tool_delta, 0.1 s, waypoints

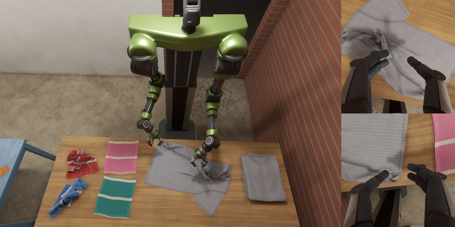R -114 1360 429, 0 95 -32, -100 3 8, 39, tips 0 -29 145, 12 28 147, -12 28 147. L 208 1321 264, 1 91 -41, -99 -5 -12, 39, tips 0 29 146, 12 -27 147, -12 -28 147. Base. Camera 2293, 0 89 46, 100 0 0

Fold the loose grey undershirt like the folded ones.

R493496508499494505500t500500500i500500500m500500500 L508481513502495490500t500500500i500500500m500500500 B500500500
